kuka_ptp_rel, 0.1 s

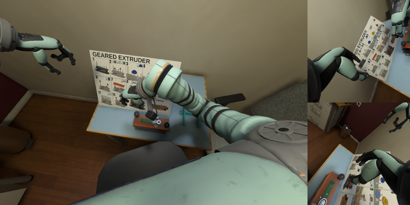R joints 41 18 -33 139 92 -139 76, 330 -15 228, 0 0 -100, 61 79 0, 45, tips 12 10 104, 20 68 105, 5 68 105. L joints 109 82 -91 118 123 -53 14, 461 162 342, 0 0 -100, -57 82 0, 25, tips 13 -13 105, 13 -65 106, 5 -36 62. Torso joints 244. Base. Head -17 55. Camera 124 -20 611, 44 -17 -88, -29 -96 4

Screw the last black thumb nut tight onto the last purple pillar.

R: PTP_REL {A1 0.17, A2 0.01, A3 -0.12, A4 -0.07, A5 0.09, A6 -0.07, A7 0.07}
R: GRIP(45.6)
L: GRIP(24.7)
